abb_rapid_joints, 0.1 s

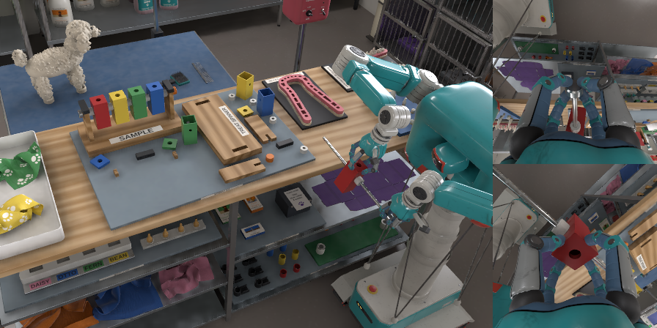R joints 109 43 -77 106 -82 96 -10, 426 -99 191, 22 -17 -96, 8 -98 19, 43, tips 0 -27 122, 27 0 122, 0 29 122, -29 0 121. L joints 108 54 -94 111 -67 56 120, 420 78 122, 2 -32 -95, 66 71 -23, 16, tips 0 14 121, 14 0 122, 0 -15 122, -15 0 122. Torso joints 397. Base. Camera 1311 730 1256, -36 -63 -69, -89 45 6
T_ROB_R: MoveAbsJ [108.8,42.8,-76.6,106.0,-81.5,96.5,-10.4], vmax, fine, tool0;
T_ROB_R: g_MoveTo 42.6;
T_ROB_R: Set_thumb [0.0,-27.0,121.8];
T_ROB_R: Set_index [27.2,0.0,121.9];
T_ROB_R: Set_middle [0.0,29.1,122.1];
T_ROB_R: Set_ring [-28.9,0.0,121.5];
T_ROB_L: MoveAbsJ [108.4,54.0,-94.3,110.7,-66.6,55.5,120.2], vmax, fine, tool0;
T_ROB_L: g_MoveTo 15.6;
T_ROB_L: Set_thumb [0.0,13.8,121.3];
T_ROB_L: Set_index [14.0,0.0,121.9];
T_ROB_L: Set_middle [0.0,-15.2,121.8];
T_ROB_L: Set_ring [-14.5,0.0,121.8];
Set_torso [397.3];
Set_base [0.0,0.0,0.0];

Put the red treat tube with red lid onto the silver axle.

T_ROB_R: MoveAbsJ [109.3,38.3,-76.7,103.5,-82.0,95.8,-8.2], vmax, fine, tool0;
T_ROB_R: g_MoveTo 28.1;
T_ROB_R: Set_thumb [0.0,7.0,100.4];
T_ROB_R: Set_index [-16.6,0.0,89.1];
T_ROB_R: Set_middle [0.0,-16.9,88.4];
T_ROB_R: Set_ring [15.2,0.0,89.8];
T_ROB_L: MoveAbsJ [107.9,54.8,-94.1,111.7,-67.2,54.1,120.3], vmax, fine, tool0;
T_ROB_L: g_MoveTo 0.6;
T_ROB_L: Set_thumb [0.0,-11.1,104.3];
T_ROB_L: Set_index [-23.1,-8.0,90.9];
T_ROB_L: Set_middle [-1.0,22.8,85.7];
T_ROB_L: Set_ring [26.5,-5.0,73.8];
Set_base [0.1,0.0,0.0];
